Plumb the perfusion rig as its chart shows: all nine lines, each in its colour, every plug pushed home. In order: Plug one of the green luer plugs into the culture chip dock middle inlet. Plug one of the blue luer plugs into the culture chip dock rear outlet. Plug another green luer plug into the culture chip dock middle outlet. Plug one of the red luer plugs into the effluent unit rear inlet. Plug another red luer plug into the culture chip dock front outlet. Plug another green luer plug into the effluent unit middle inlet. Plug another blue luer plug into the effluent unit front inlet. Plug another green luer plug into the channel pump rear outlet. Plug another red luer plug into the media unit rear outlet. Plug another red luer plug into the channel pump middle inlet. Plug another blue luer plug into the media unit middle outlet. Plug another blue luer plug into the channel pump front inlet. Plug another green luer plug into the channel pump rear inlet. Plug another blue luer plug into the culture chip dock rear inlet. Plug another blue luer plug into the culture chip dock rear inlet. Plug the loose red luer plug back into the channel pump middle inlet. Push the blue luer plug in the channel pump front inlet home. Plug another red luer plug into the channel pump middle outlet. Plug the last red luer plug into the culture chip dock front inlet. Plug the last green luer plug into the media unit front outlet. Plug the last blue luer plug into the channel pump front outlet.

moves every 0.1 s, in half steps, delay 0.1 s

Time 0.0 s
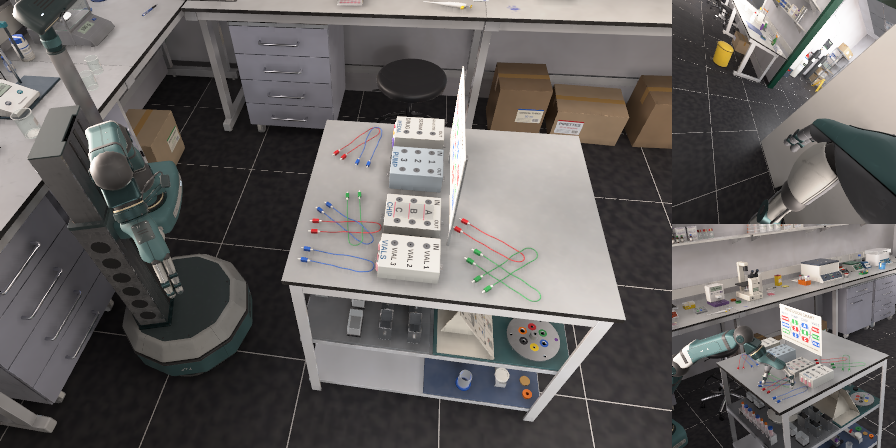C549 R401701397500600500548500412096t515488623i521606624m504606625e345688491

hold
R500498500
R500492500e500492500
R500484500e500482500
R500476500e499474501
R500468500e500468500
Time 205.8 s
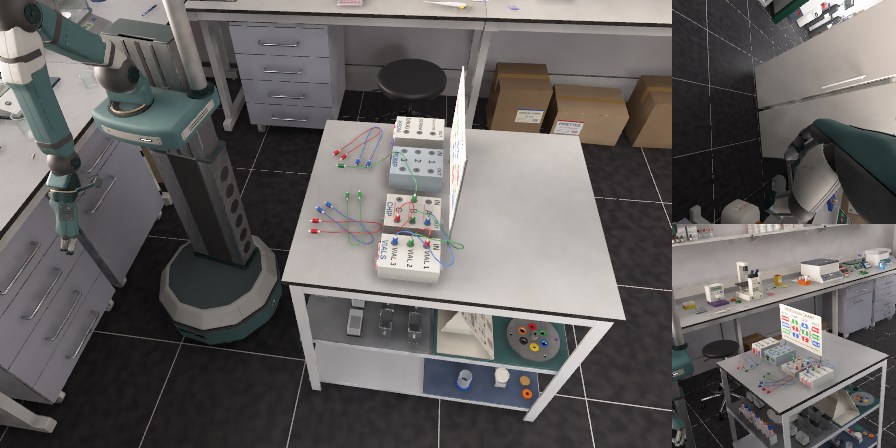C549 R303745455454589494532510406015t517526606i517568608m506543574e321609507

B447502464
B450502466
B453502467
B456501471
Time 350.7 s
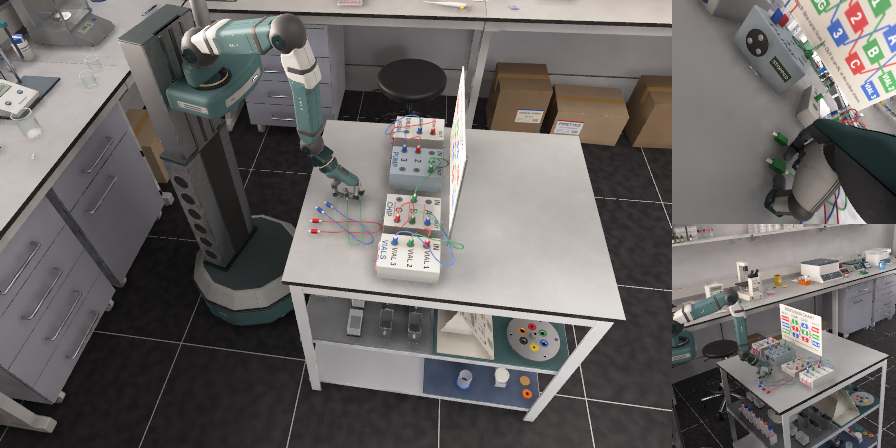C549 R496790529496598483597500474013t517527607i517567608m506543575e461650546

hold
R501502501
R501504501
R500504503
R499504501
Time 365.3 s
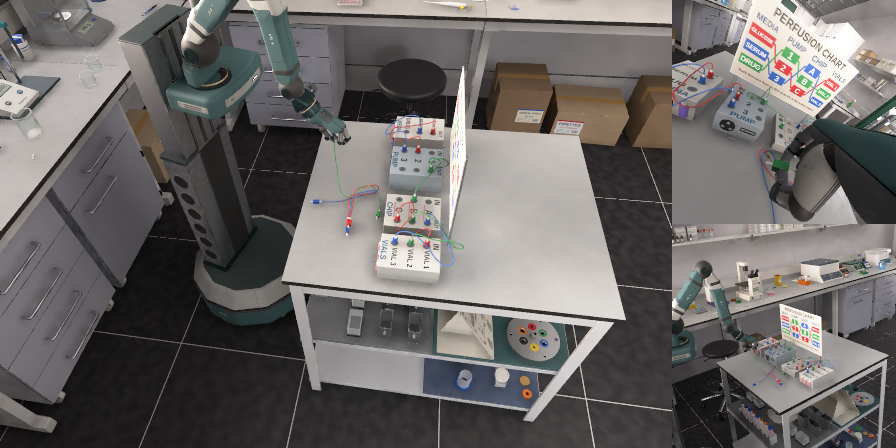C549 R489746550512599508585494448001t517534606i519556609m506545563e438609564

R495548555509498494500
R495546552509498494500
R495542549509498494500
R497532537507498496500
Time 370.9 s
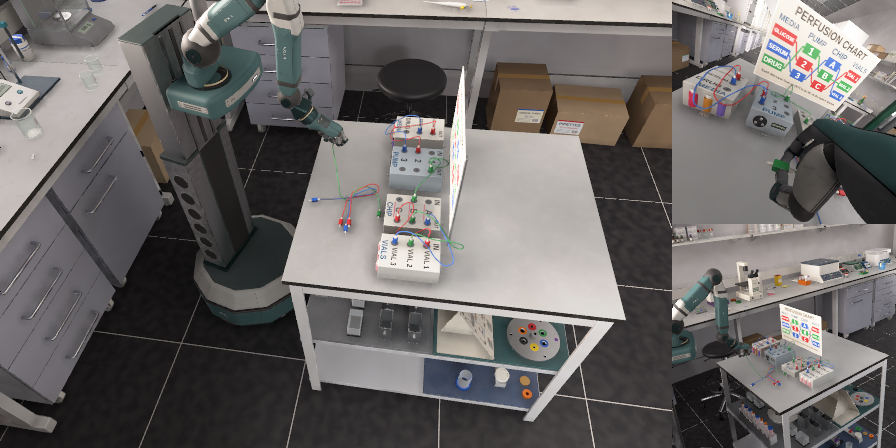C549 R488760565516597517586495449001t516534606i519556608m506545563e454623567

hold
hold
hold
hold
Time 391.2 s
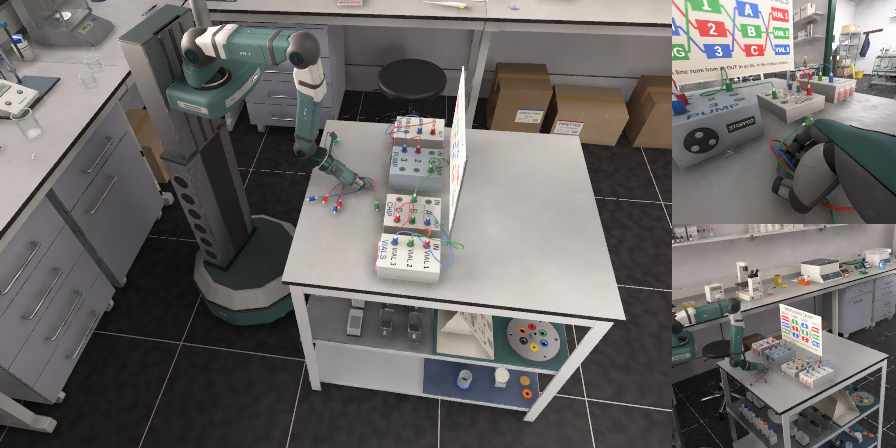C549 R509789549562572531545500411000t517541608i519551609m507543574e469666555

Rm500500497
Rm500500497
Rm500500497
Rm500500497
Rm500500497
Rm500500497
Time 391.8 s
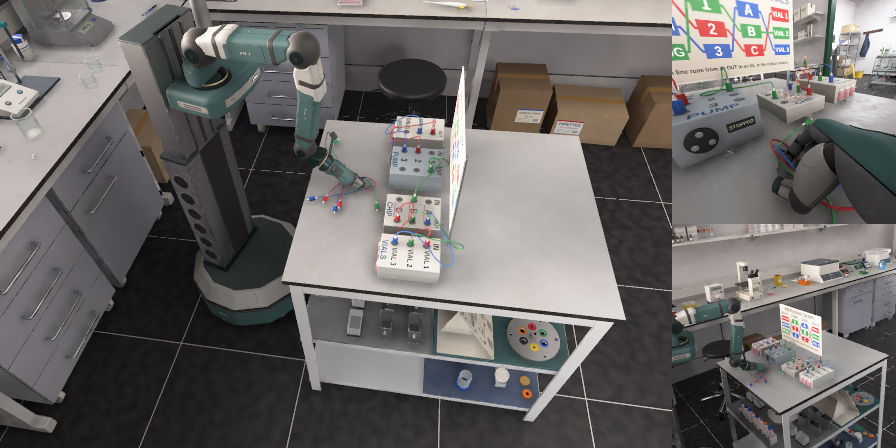C549 R509789549562572531545500411000t517541607i519551608m507543568e469666555

Rm500500497
hold
Rm500501498
hold
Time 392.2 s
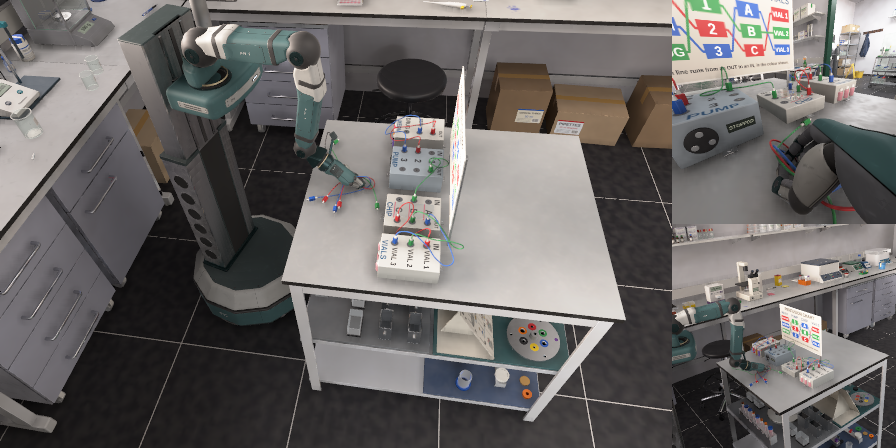C549 R509789549562572531545500411000t517541607i519551608m507543564e469666555

Rm500501499
hold
hold
hold
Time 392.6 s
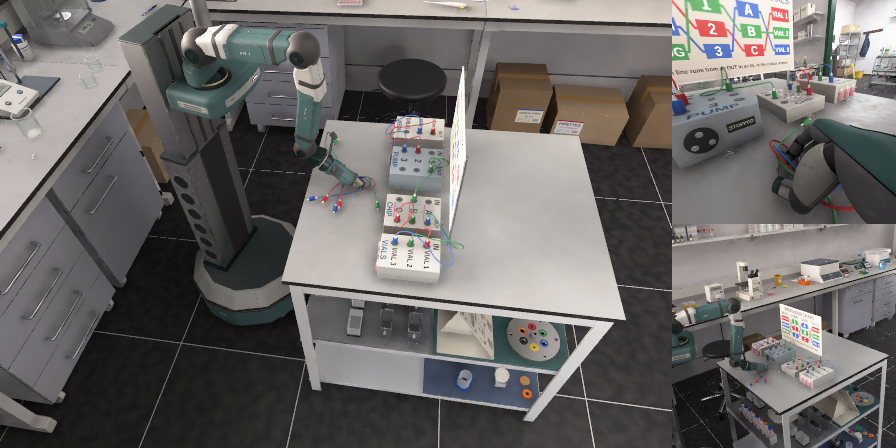C549 R509789549562572531545500411000t517541607i519551608m507545563e469666555

hold
hold
hold
hold
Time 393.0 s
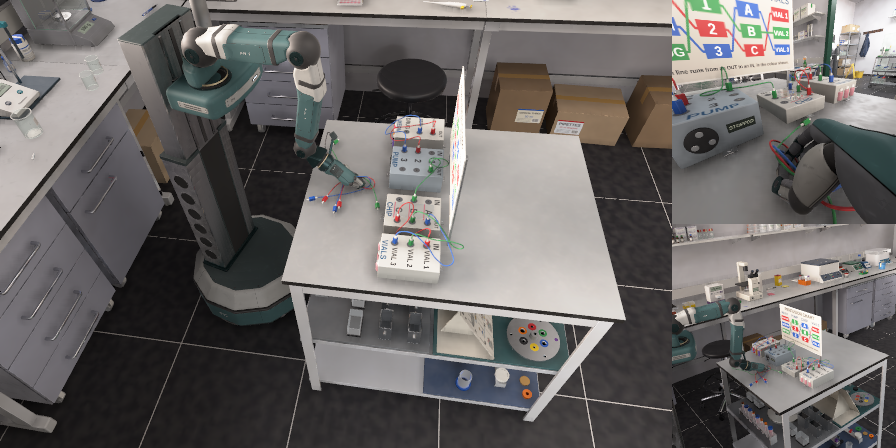C549 R509789549562572531545500411000t517541607i519551608m507545563e469666555

hold
hold
hold
hold
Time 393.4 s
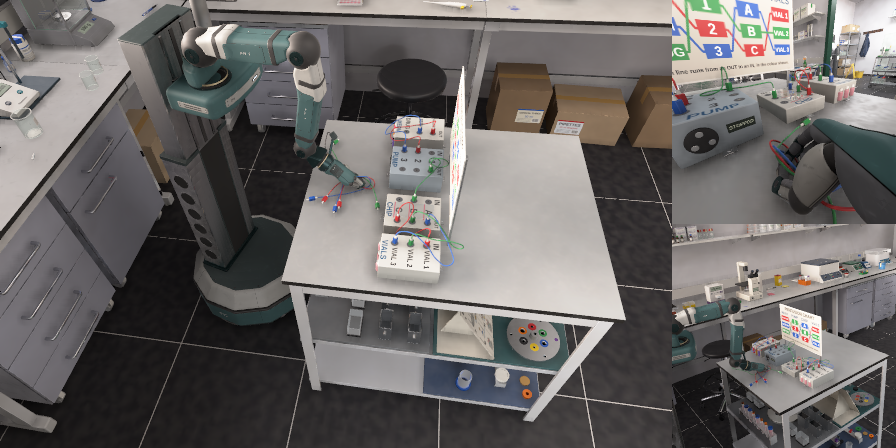C549 R509789549562572531545500411000t517541607i519551608m507545563e469666555

hold
hold
hold
hold
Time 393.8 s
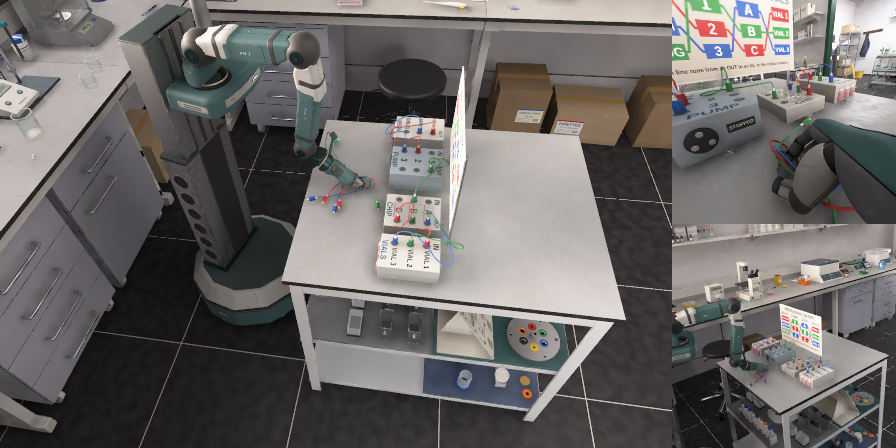C549 R509789549562572531545500411000t517541607i519551608m507545563e469666555

hold
hold
hold
hold
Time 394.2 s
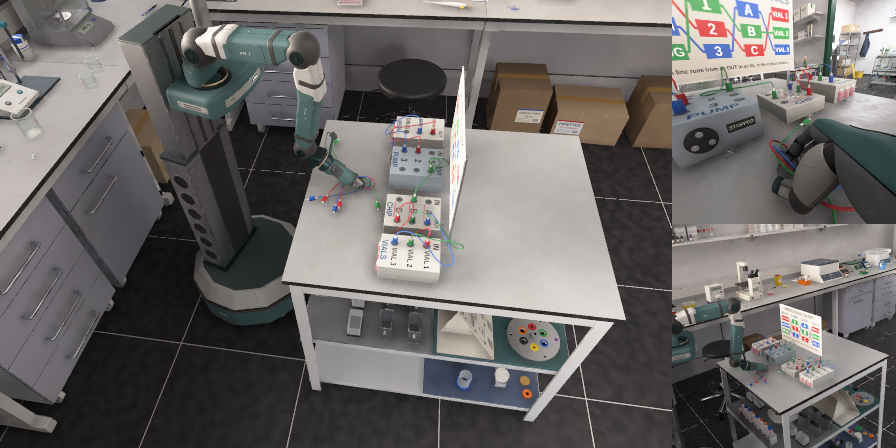C549 R509789549562572531545500411000t517541607i519551608m507545563e469666555

hold
hold
hold
R497494500
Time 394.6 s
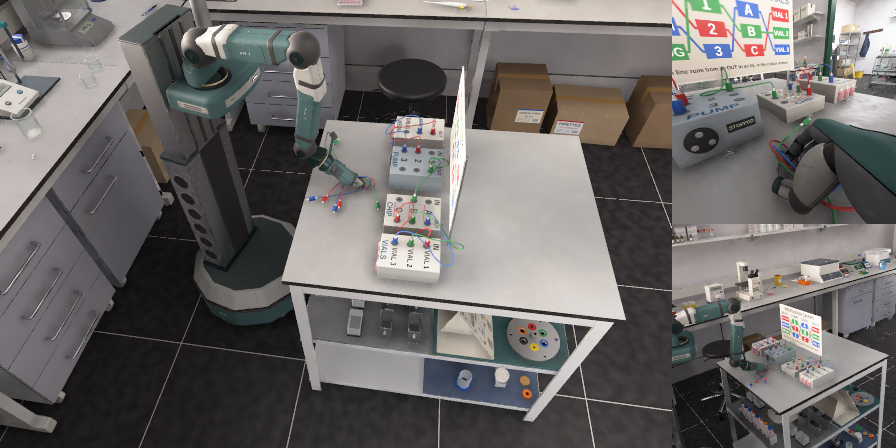C549 R509789549562572531545500411000t517541607i519551608m507545563e469666555

R496486501499500501500
R494472500
R493460501499498504500
R491454503
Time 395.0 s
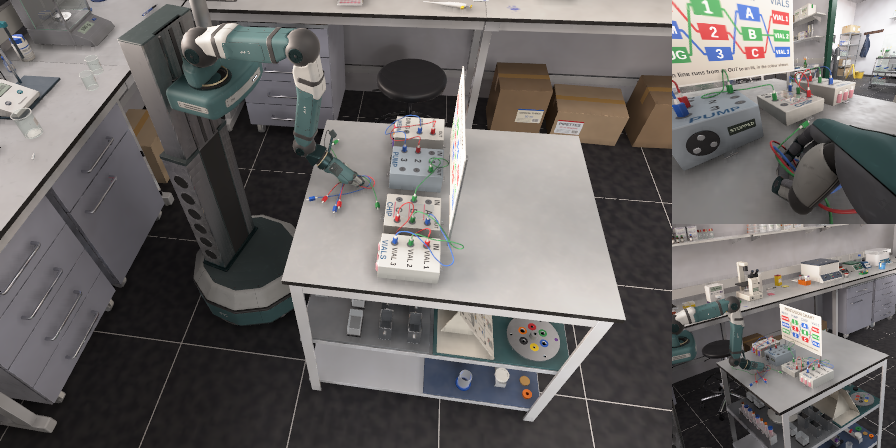C549 R508786549562572531545500411000t517541607i519551608m507545563e469663555

R490450501499498504500
R489448500499498504500
R489444500499498504500
R490440498497498506500
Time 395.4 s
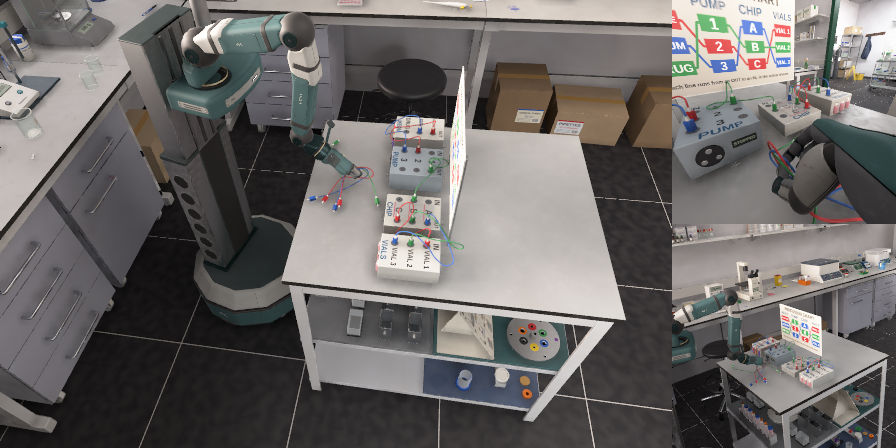C549 R506776549559574531546500411000t517541607i519551608m507545563e466651555

R489434497496496507500
R489432497496496507500
R490432496496496507500
R490434496497496508500
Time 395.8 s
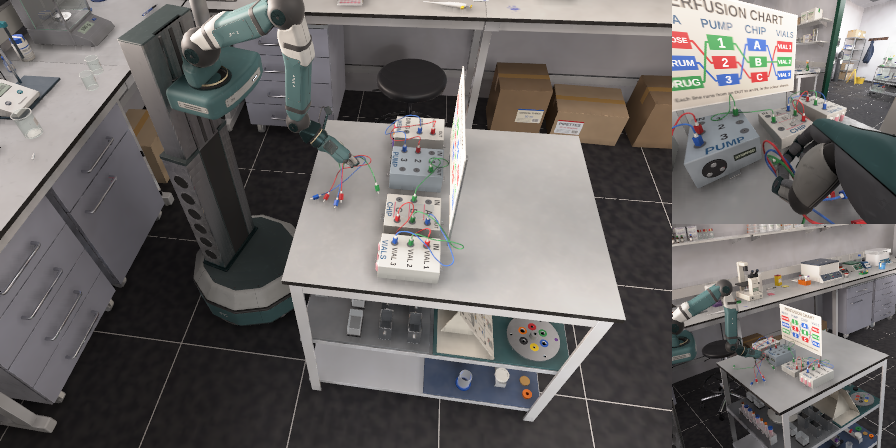C549 R504763549555578530548500412000t517541607i519551608m507545563e460636556

R489434494496496510500
R489432494496496510500
R490432493496496507500
R493432490494496508500
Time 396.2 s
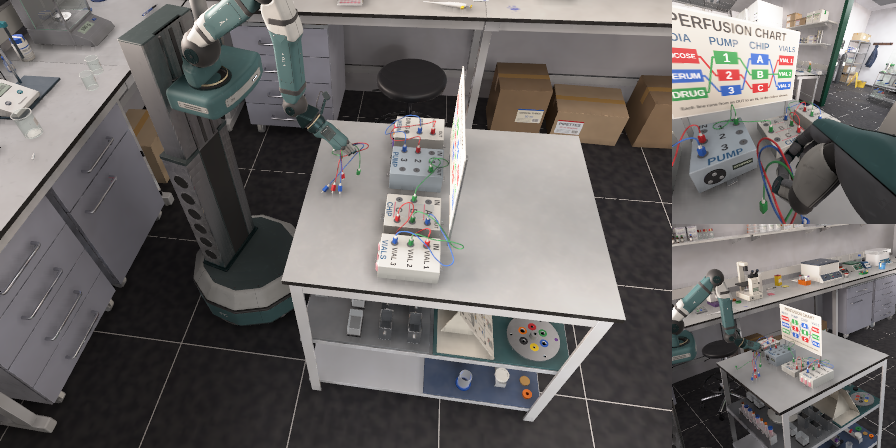C549 R501749547550582529550500414000t517541607i519551608m507545563e449620559

R496434487494494508500
R497434486494494508500
R497434486494494508500
R497432486496494510500
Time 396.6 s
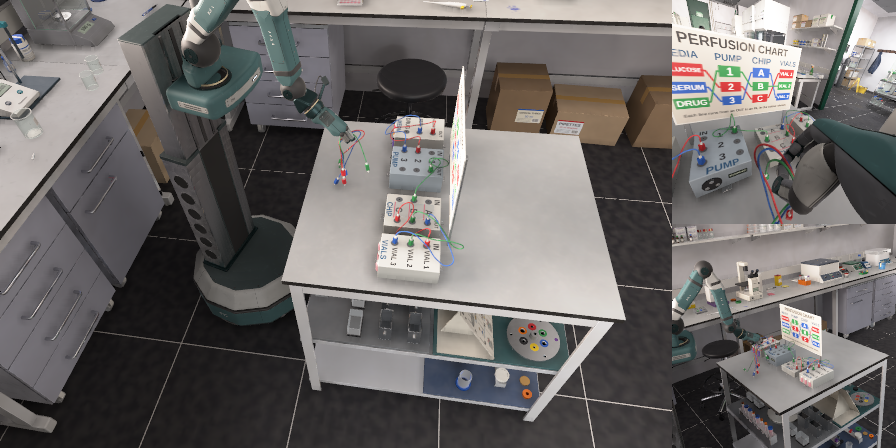C549 R500734545543586526554499416000t517541607i519551608m507545563e432605565

R496432484496494510500
R497432483494494508500
R497434483494494508500
R497436486494494508500
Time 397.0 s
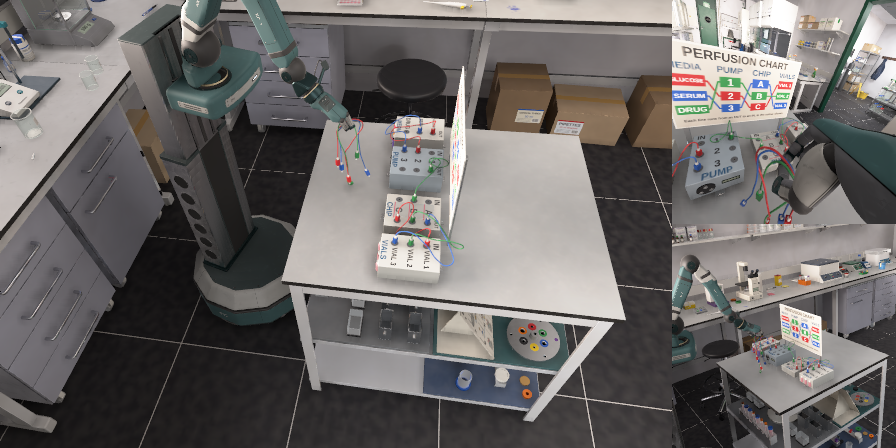C549 R499721542537589525556499417000t517541607i519551608m507545563e422599569

R497440486494494508500
R499454490496496507500
R499470493499498504500
R501486496
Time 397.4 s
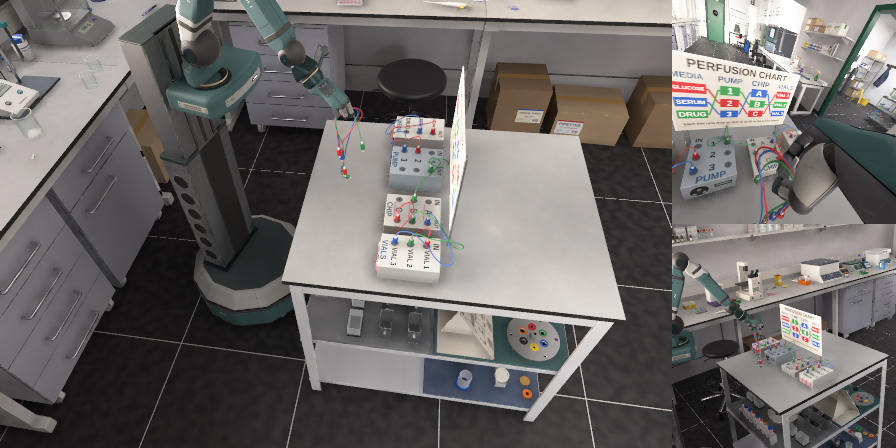C549 R498710539531592523560499420000t517541607i519551608m507545563e411595573

R501494499
hold
hold
hold
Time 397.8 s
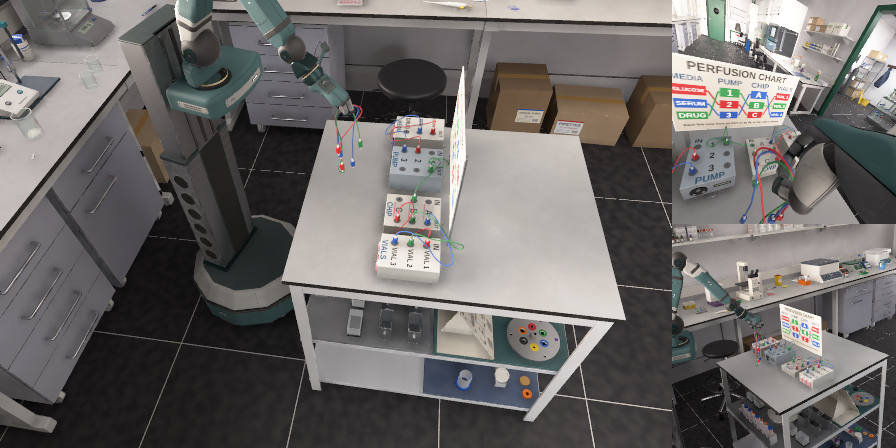C549 R498708539531593523560500420000t517541607i519551608m507545563e410594574

hold
hold
hold
hold
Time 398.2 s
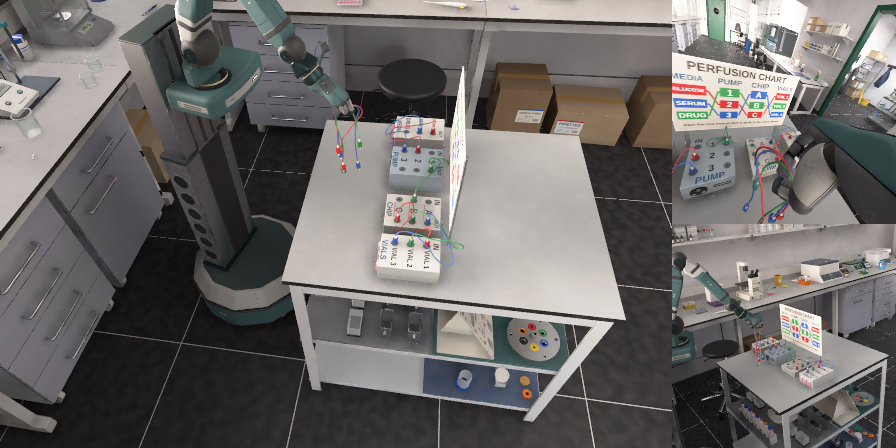C549 R498708539531593523560500420000t517541607i519551608m507545563e410594574

hold
hold
hold
hold
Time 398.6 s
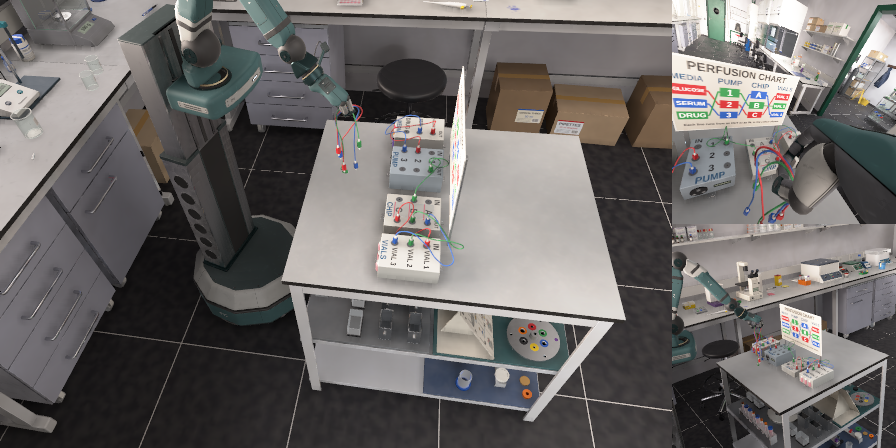C549 R498708539531593523560500420000t517541607i519551608m507545563e410594574

hold
hold
hold
hold
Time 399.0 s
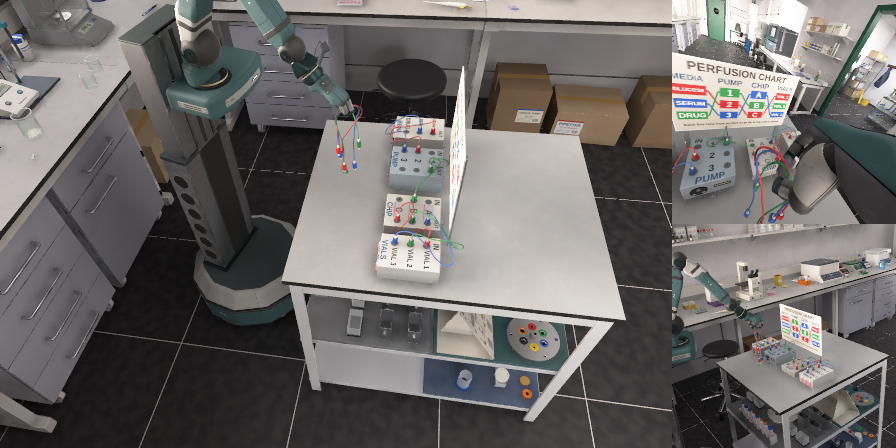C549 R498708539531593523560500420000t517541607i519551608m507545563e410594574

hold
hold
hold
hold
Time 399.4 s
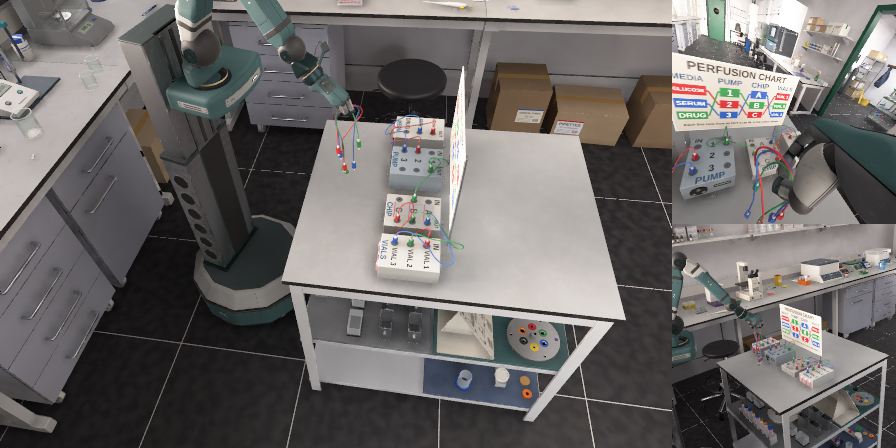C549 R498708539531593523560500420000t517541607i519551608m507545563e410594574

hold
hold
hold
hold
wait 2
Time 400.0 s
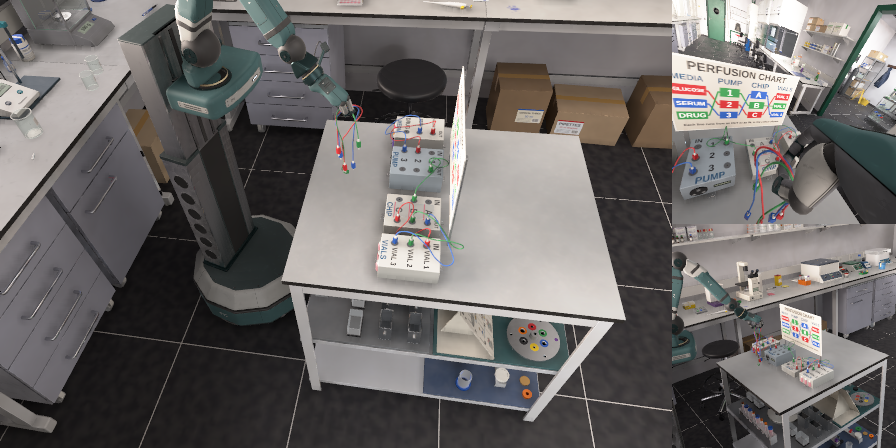C549 R498708539531593523560500420000t517541607i519551608m507545563e410594574

hold
hold
hold
hold
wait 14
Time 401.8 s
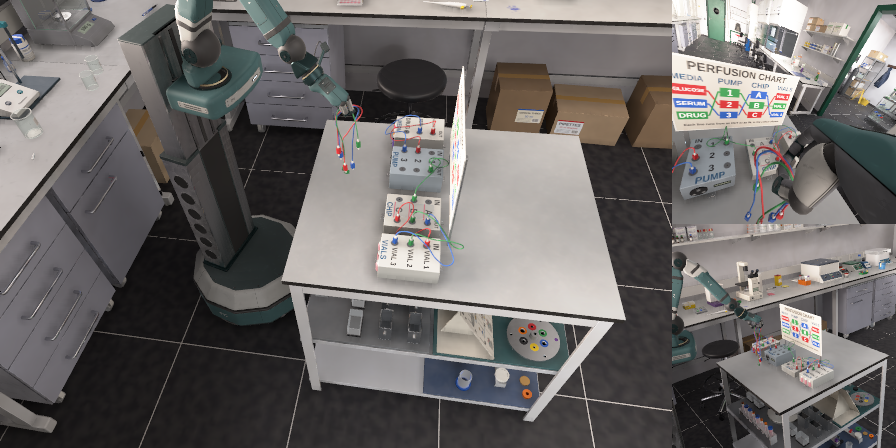C549 R498708539531593523560500420000t517541607i519551608m507545563e410594574

hold
hold
hold
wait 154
R500492497499498501500
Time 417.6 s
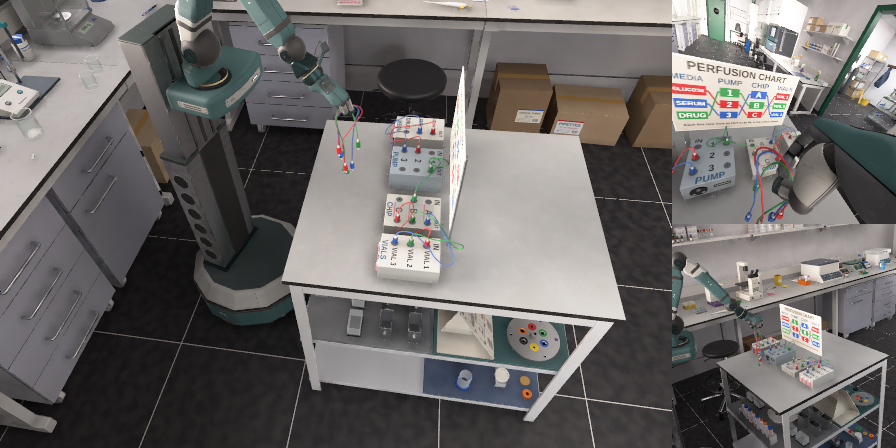C549 R498708539531593523560500420000t517541607i519551608m507545563e410594574

R500480497
R500464494499496504500
R500452492497494506500
R503444489496494507500
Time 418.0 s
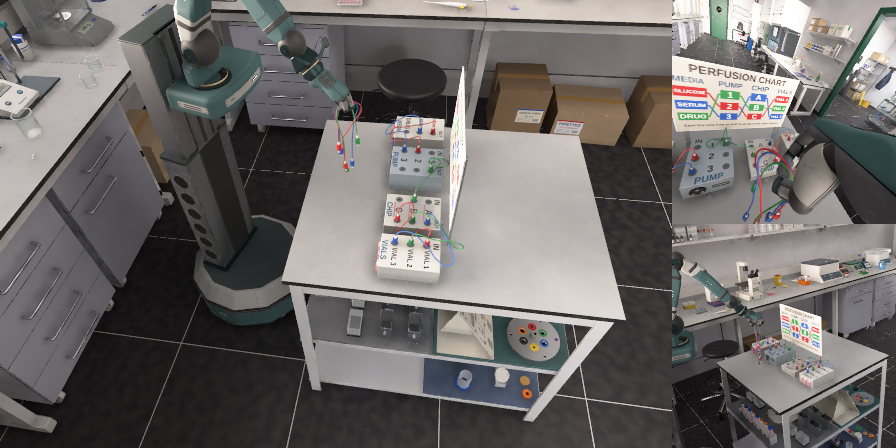C549 R498701537527594521562500421000t517541607i519551608m507545563e406593576

R502446490496494507500
R502456493
R501470496497498503500
R501486496499498501500
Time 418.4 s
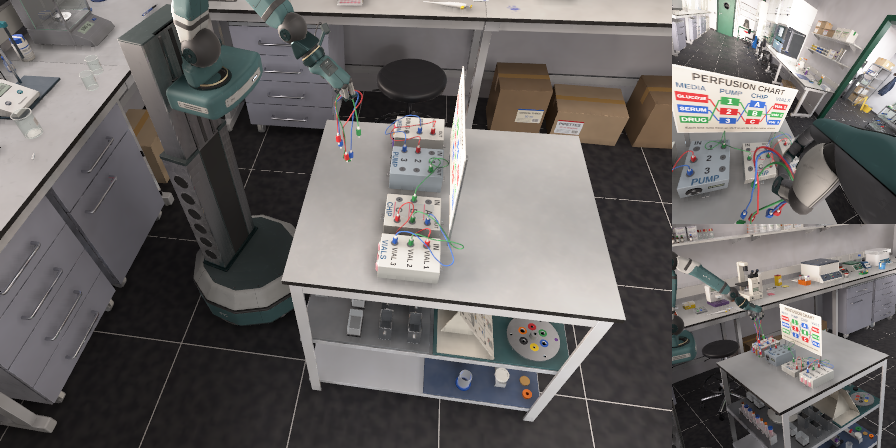C549 R498693536524595520564500423000t517541607i519551608m507545563e401592578

hold
R500500500
hold
hold
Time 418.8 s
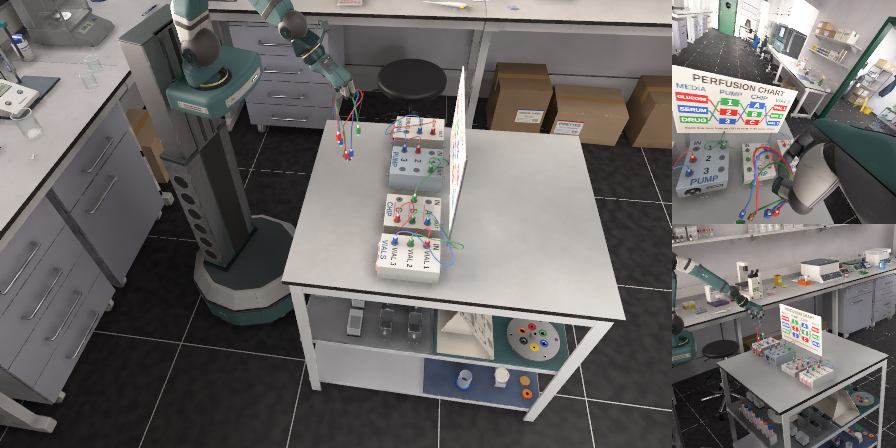C549 R498692536523595520565500424000t517541607i519551608m507545563e401592578

hold
hold
hold
hold
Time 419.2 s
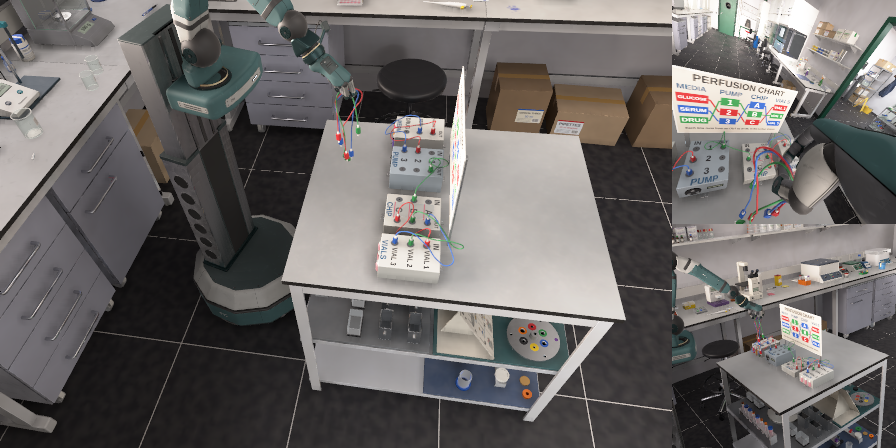C549 R498692536523595520565500424000t517541607i519551608m507545563e401592578

hold
hold
hold
hold
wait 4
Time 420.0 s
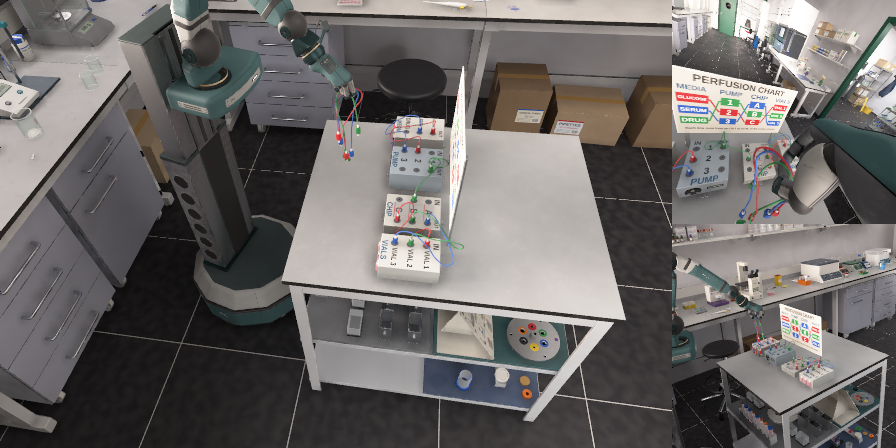C549 R498692536523595520565500424000t517541607i519551608m507545563e401592578

hold
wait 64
R497506491501504499500
R496514482503510494500
R493526467506520489500
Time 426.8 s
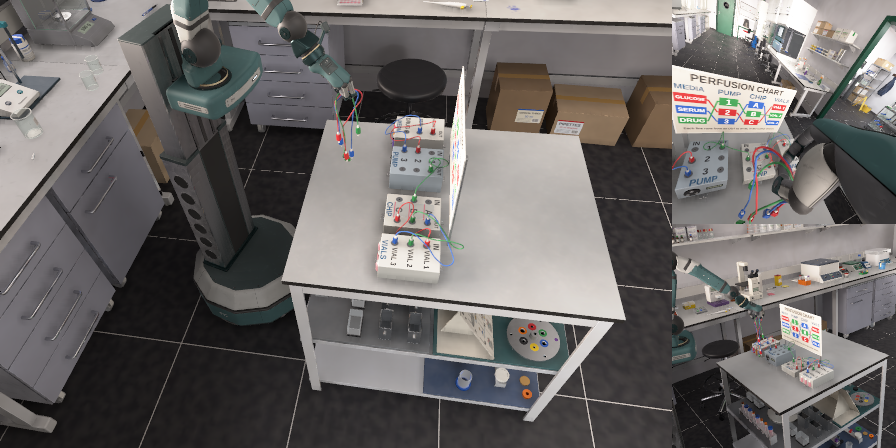C549 R498692535525595520563500422000t517541607i519551608m507545563e401592578

R489536455507526485500
R487542443507530482500
R485546439509532480500
R484548438507532479500
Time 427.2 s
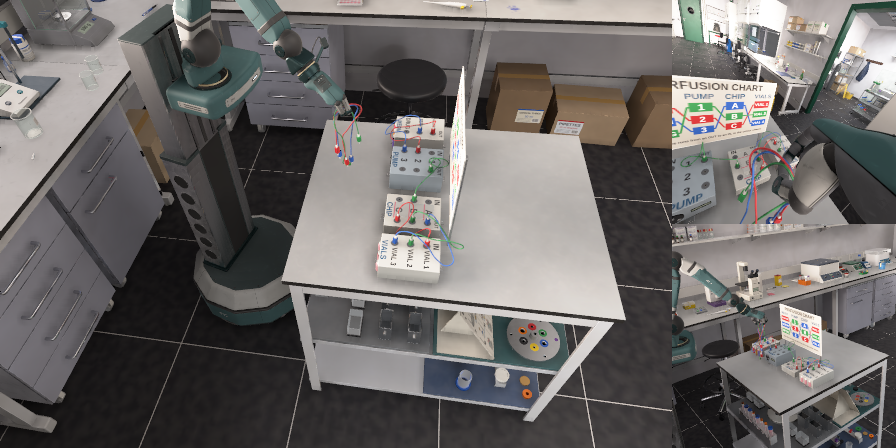C549 R497700525539590519547498412000t517541607i519551608m507545563e405593574

R482548436507532479500
R482550436507532479500
R482550439509530477500
R484550446506526477500
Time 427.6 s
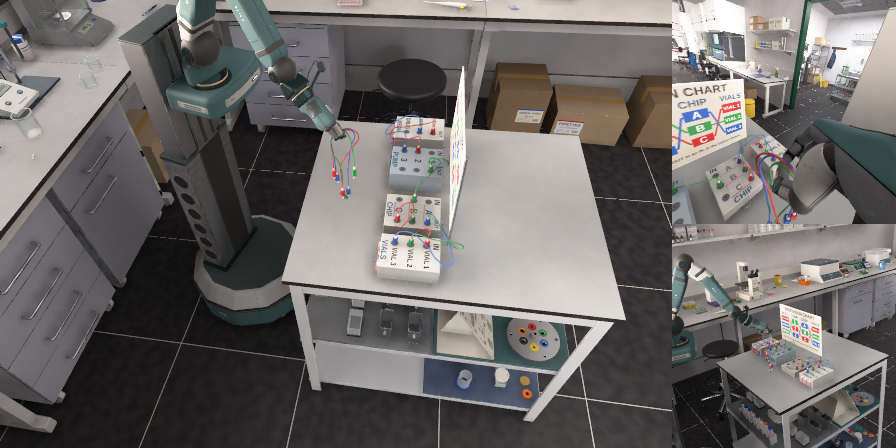C549 R495710513556582514526499403000t517541607i519551608m507545563e414597566

R486548457506522480500
R489548477503514486500
R493548496502508490500
R496548510500504492500
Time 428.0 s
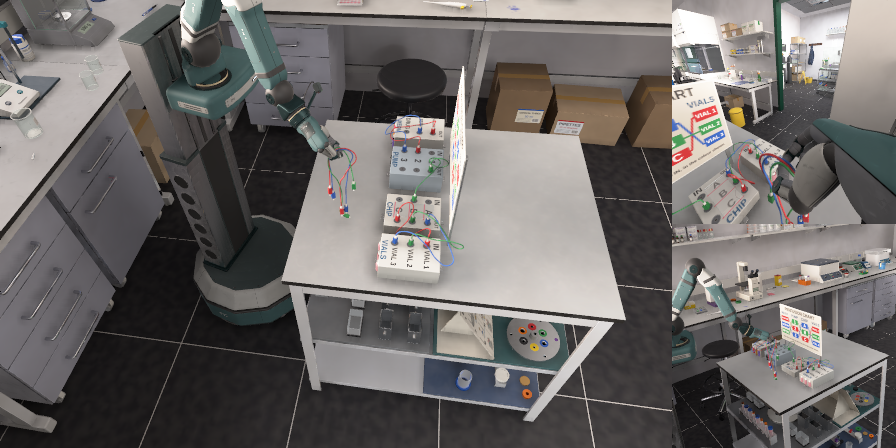C549 R493720506567574508512500401000t517541607i519551608m507545563e422603556

R498548518500500494500
R500546525500498497500
R500544531500496497500
R500542537500494497500
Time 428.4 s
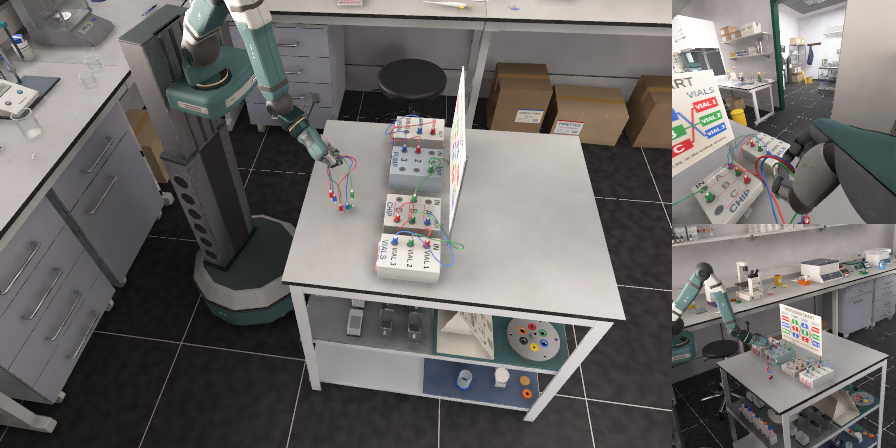C549 R493730511570571509513500401000t517541607i519551608m507545563e432611550

R501542541501494499500
R501542544501492499500
R501540544500492500500
R502540545500492500500
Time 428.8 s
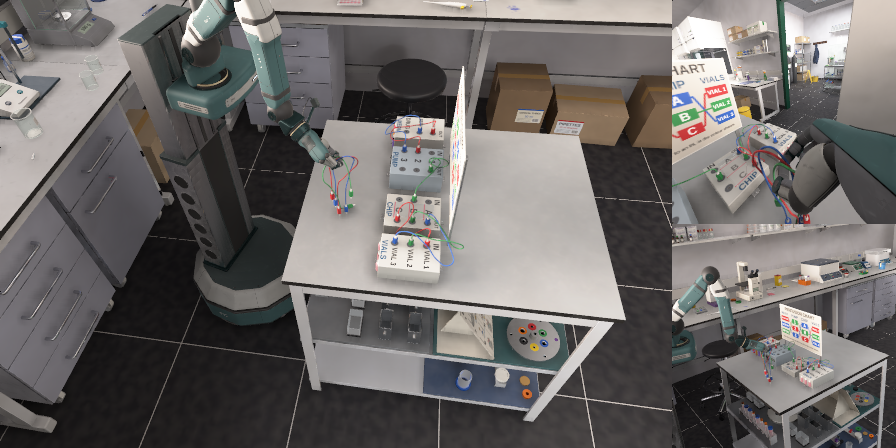C549 R493738518570571512517500401000t517541607i519551608m507545563e437615548

R504542544500492500500
R502542545500492500500
R501542544500492500500
R501542544501490499500
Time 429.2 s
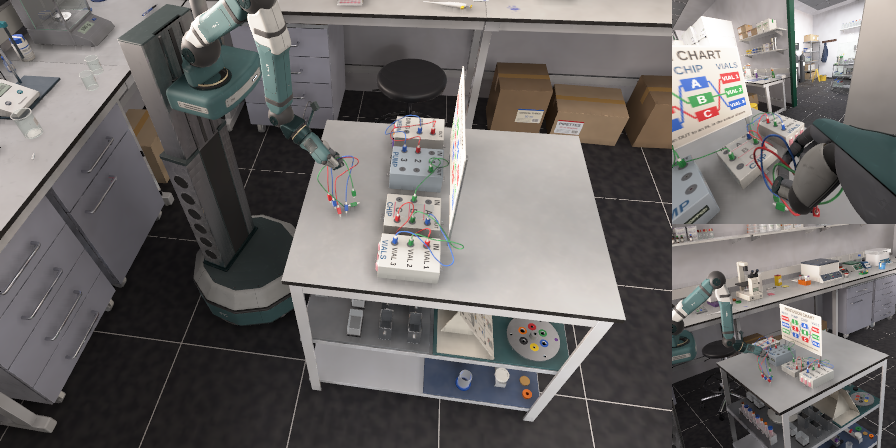C549 R493747528569570517523500403000t517541607i519551608m507545563e445623547

R502542545500490497500
R502540545500490500500
R502540542500490500500
R502540542501490499500
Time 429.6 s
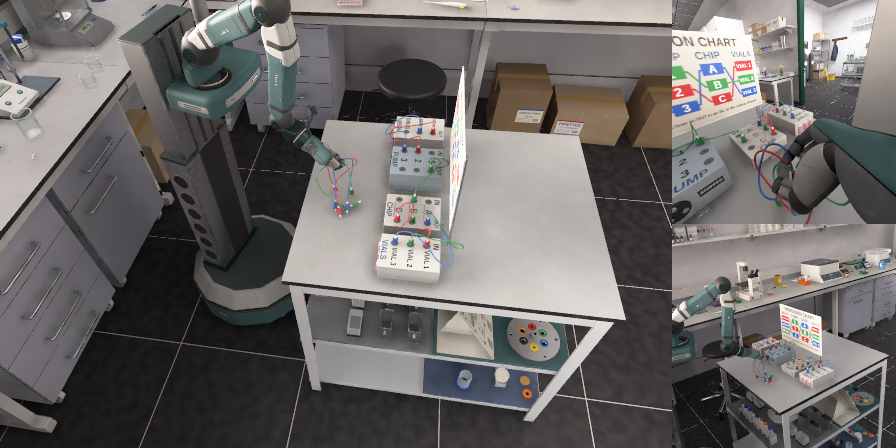C549 R493755537568570521530500405000t517541607i519551608m507545563e453632548

R501542544501490499500
R502542545500490500500
R501542544500490500500
R501538541501490499500
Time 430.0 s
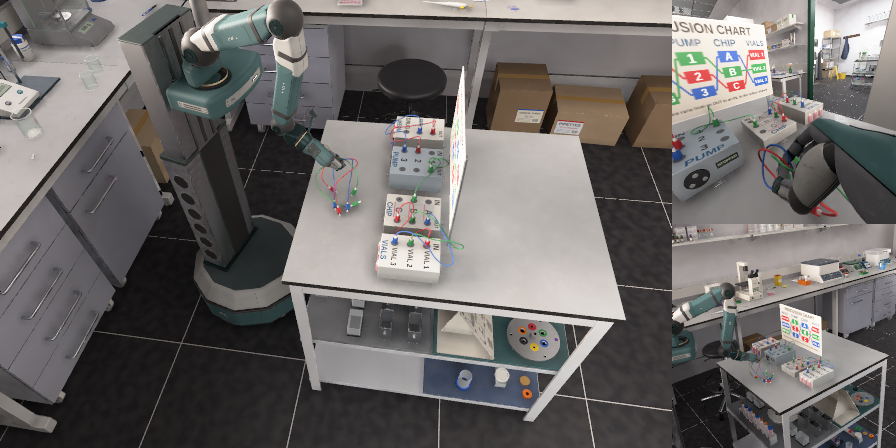C549 R493764546567570526537500407000t517541607i519551608m507545563e460642550

R502536540501490499500
R502534534500492500500
R502532531500492500500
R501530530500492500500
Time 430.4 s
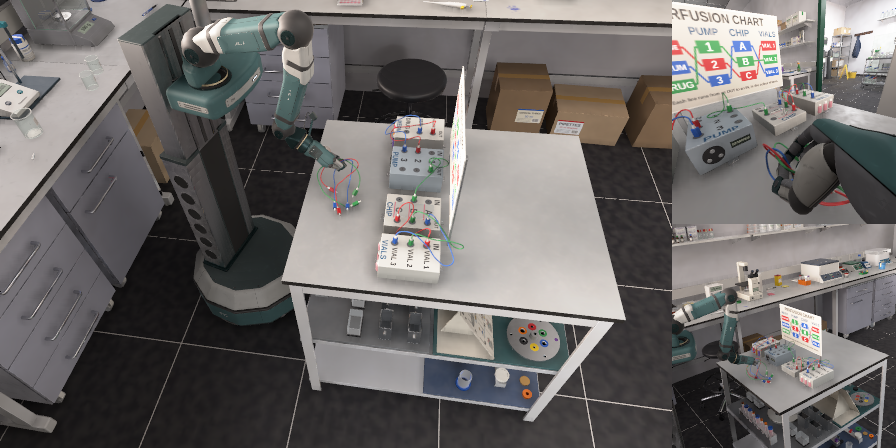C549 R494772553565570530542500409000t517541607i519551608m507545563e465651554

R501530530500492500500
R502530528500492500500
R502530528500492500500
R502528528500492500500
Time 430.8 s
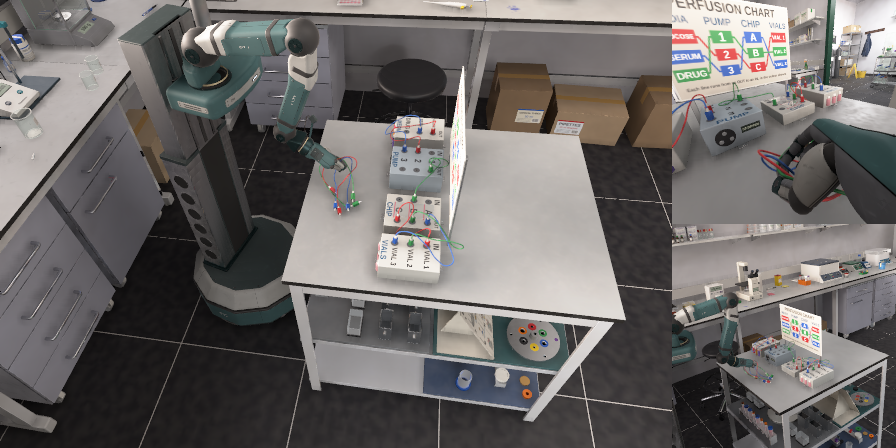C549 R494778560563570534547500412000t517541607i519551608m507545563e469658558

R501528530500492500500
R501528530500492500500
R501528524500494500500
R501520518500496500500
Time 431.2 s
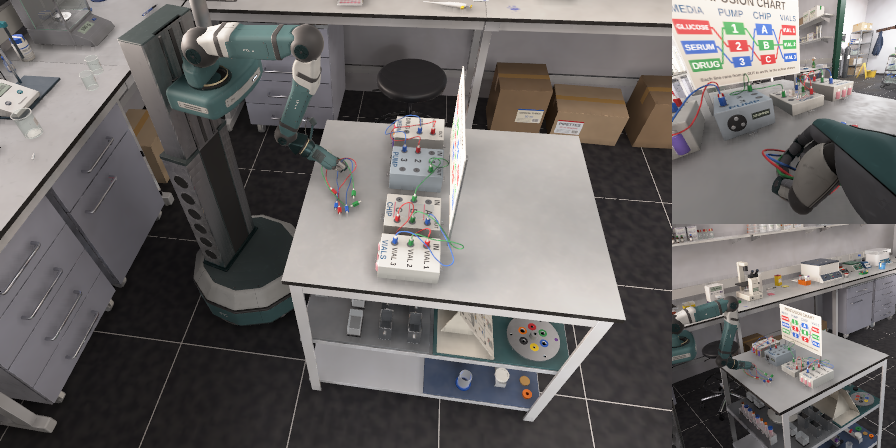C549 R494784566561570537552500415000t517541607i519551608m507545563e471665562

R501514513
R501506507500498500500t501499504i499501505m500500502
Rt499477515i496525516m500500504
Rt497464516i495541516m500498508
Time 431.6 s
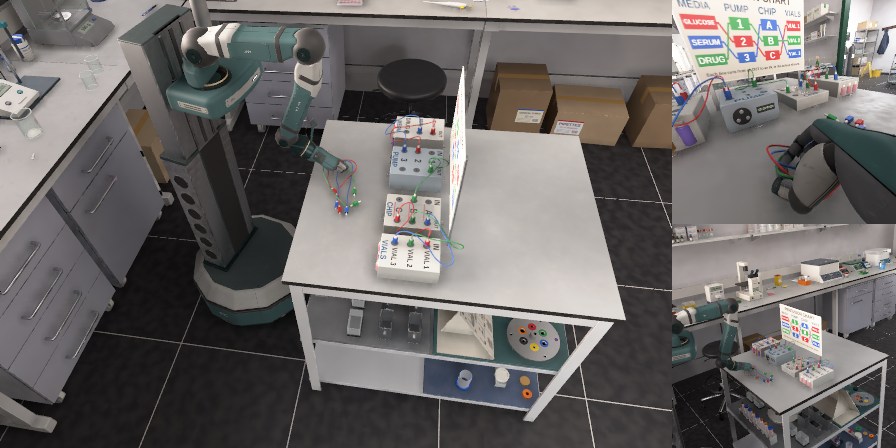C549 R494787568561570539554500416000t517539610i518552613m507545564e472669564

Rt500465510m499499508
Rt500477503i500522501m499500506
Rt500488500m500501504
Rm500500502
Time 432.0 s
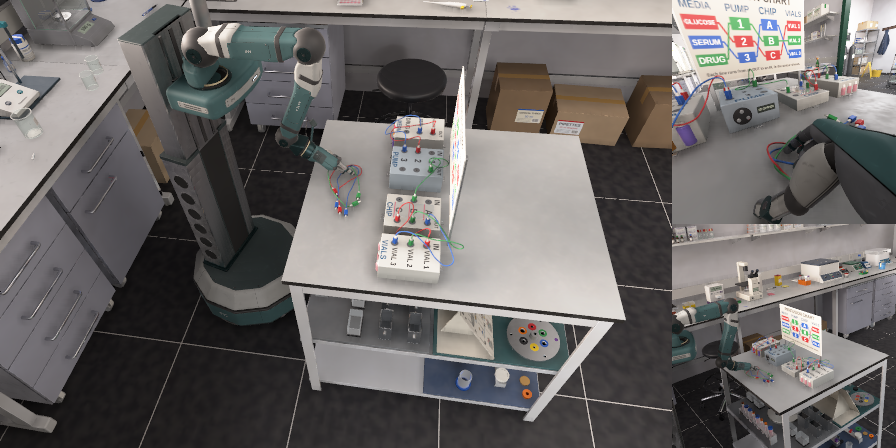C549 R494787568561570539554500416053t516501625i514594626m506544573e472669564

hold
hold
hold
hold
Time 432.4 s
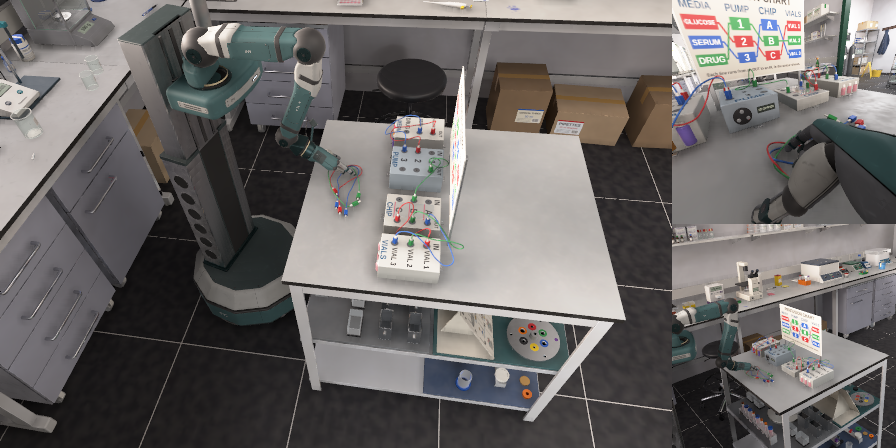C549 R494787568561570539554500416057t515497624i515596626m506543574e472668564

R499494499
R499484496500502500500
R497472491
R497462486500502503500t500506500i500495500
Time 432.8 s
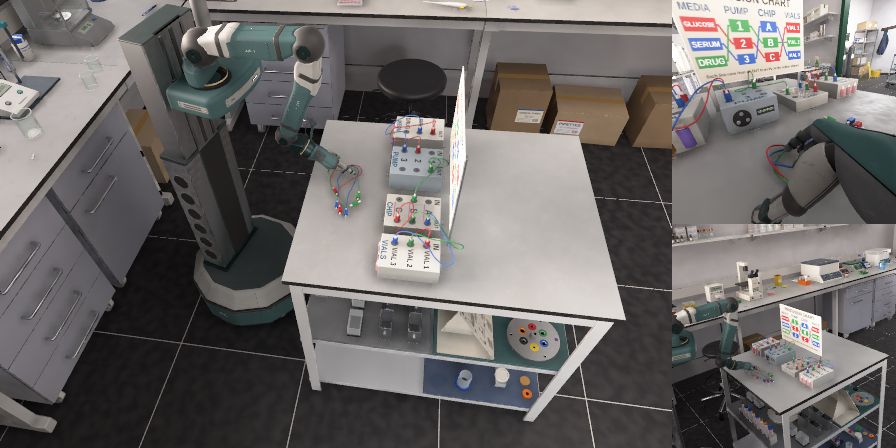C549 R494784567561570538553500415058t515497624i515596626m506543574e472667564

R499458476496502507500t500510496i500489493
R498456463490500513500t500512488i500490491
R496456450486498520500t500512483i501488483
R497456436481496527500t500510487i501490488
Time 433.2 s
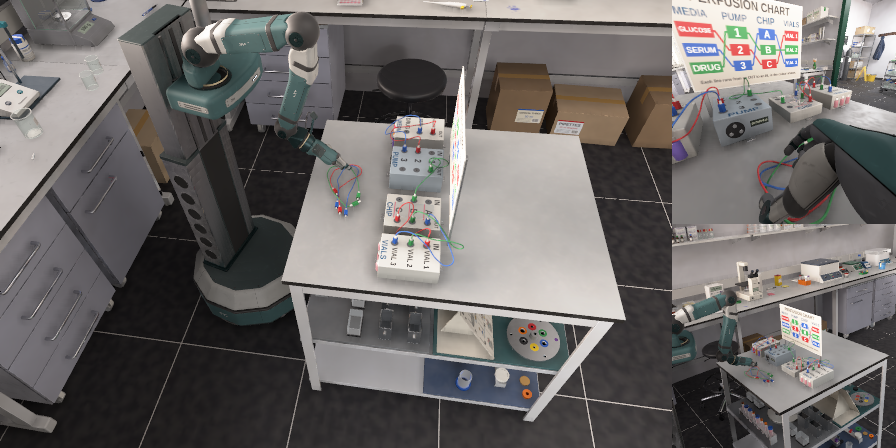C549 R494776561556575534553499415038t516510617i515584618m506543574e469656560

R495458429481494529500t499502498i500500499
R495462426480492531500t500503499i500500501m500500498
R497472428478488529500t501507498i501492498m500500499
R498484429478484527500t502509497m500500501
